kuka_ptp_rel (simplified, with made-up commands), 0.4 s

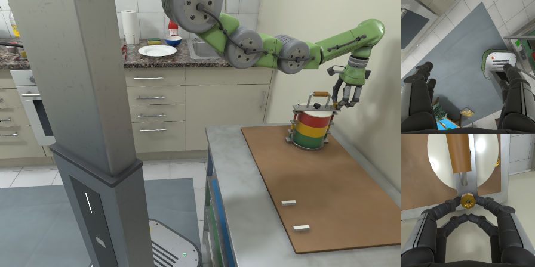R joints 35 52 14 39 133 131 67, 575 -548 188, 0 0 -100, 87 50 1, 20, tips 18 -18 147, 18 18 146, -18 6 142, -18 -7 142. L joints 49 -28 87 59 72 -161 113, 325 477 196, 0 0 -100, 0 -100 0, 126, tips 18 74 147, 18 -74 147, -18 -74 147, -18 74 147. Torso joints 816. Base. Camera -460 -579 629, 70 44 -56, 55 -83 3

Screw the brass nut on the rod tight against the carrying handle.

R: PTP_REL {A1 0.86, A2 -2.20, A3 -2.23, A4 7.70, A5 -4.16, A6 6.10, A7 44.04}
R: GRIP(5.7)
L: PTP_REL {A1 -0.06, A2 0.05, A3 -0.02, A4 -0.04, A5 -0.03, A6 0.01, A7 0.03}
